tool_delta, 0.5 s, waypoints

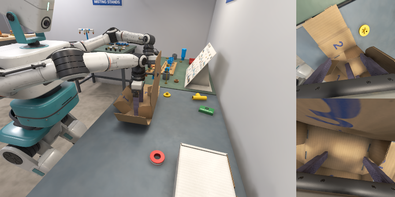R -37 439 638, 1 100 0, -13 0 -99, 127. L 9 371 795, 1 94 -34, 85 -19 -49, 104. Base. Camera 1255, 2 52 86, 100 -3 0

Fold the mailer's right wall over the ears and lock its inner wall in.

R447472425510508500432 L502496508504500499499 B500500500
